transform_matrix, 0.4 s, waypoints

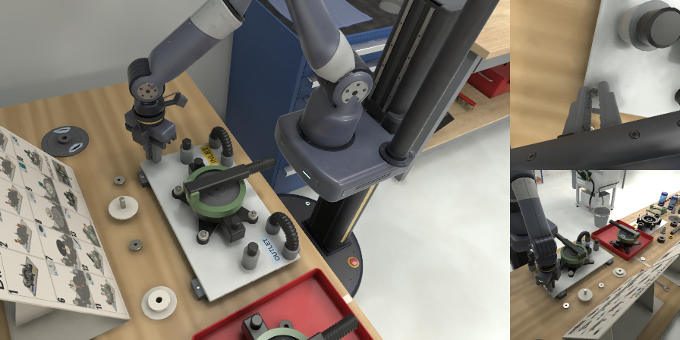R 510 -111 23, 0 1 -100, -49 87 1, 12. Base. Camera 709 546 740, -42 -53 -74, -86 50 13
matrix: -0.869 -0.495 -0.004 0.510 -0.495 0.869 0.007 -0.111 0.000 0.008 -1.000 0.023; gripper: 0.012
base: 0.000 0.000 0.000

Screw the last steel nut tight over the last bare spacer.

matrix: -0.816 -0.578 -0.003 0.504 -0.578 0.816 0.006 -0.106 -0.001 0.006 -1.000 0.087; gripper: 0.009
